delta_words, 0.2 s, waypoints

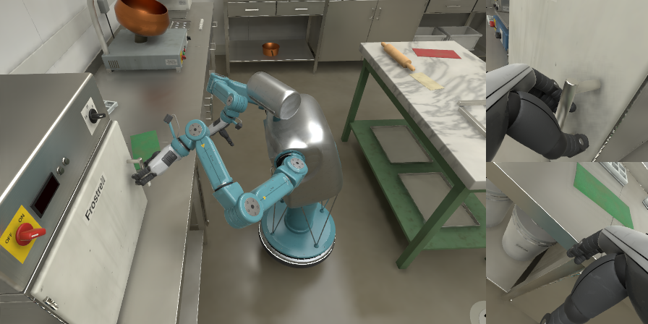R -112 827 959, 10 99 1, -99 10 -4, 96, tips 15 -12 123, 21 106 124, 4 106 125. L -327 650 629, -81 57 14, 17 0 98, 33, tips 15 -23 125, 21 -71 126, 4 -71 125. Camera 1749, 0 70 72, 100 1 0

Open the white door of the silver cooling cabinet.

R right 0 L right 3 up 3 tipaway 0 close 9t500495500i500506500m500505500
